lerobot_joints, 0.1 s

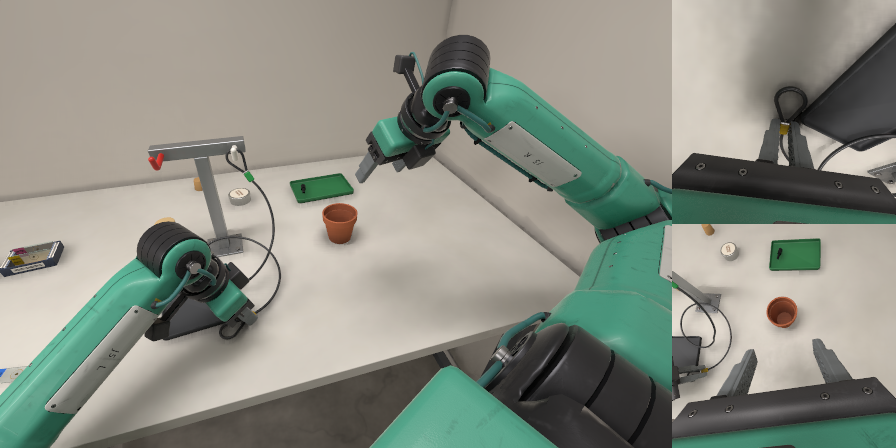R joints 10 82 25 132 -100 99 47, 446 -459 239, 56 -11 -82, -19 -98 0, 70. L joints 60 -2 -63 92 -120 95 172, 506 -189 15, 1 -35 -94, 100 4 0, 12. Torso joints 514. Base. Head -42 37. Camera 118 -61 500, 60 -53 -60, -67 -75 0
{"right_j1.pos": 10.1, "right_j2.pos": 82.4, "right_j3.pos": 25.4, "right_j4.pos": 131.8, "right_j5.pos": -99.7, "right_j6.pos": 98.8, "right_j7.pos": 46.8, "right_grip.pos": 64, "left_j1.pos": 60.1, "left_j2.pos": -2.3, "left_j3.pos": -63.0, "left_j4.pos": 91.7, "left_j5.pos": -119.6, "left_j6.pos": 94.6, "left_j7.pos": 172.3, "left_grip.pos": 11, "t1.pos": 514.3, "forward.pos": 0.0, "left.pos": 0.0, "turn_left.pos": 0.0, "pan.pos": -41.7, "tilt.pos": 36.5}

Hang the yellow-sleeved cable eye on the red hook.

{"right_j1.pos": 10.1, "right_j2.pos": 82.5, "right_j3.pos": 25.4, "right_j4.pos": 131.7, "right_j5.pos": -99.7, "right_j6.pos": 98.7, "right_j7.pos": 46.8, "right_grip.pos": 64, "left_j1.pos": 60.0, "left_j2.pos": -2.2, "left_j3.pos": -63.1, "left_j4.pos": 91.5, "left_j5.pos": -119.8, "left_j6.pos": 94.4, "left_j7.pos": 172.2, "left_grip.pos": 0, "t1.pos": 514.2, "forward.pos": 0.0, "left.pos": 0.0, "turn_left.pos": 0.0, "pan.pos": -41.7, "tilt.pos": 36.5}
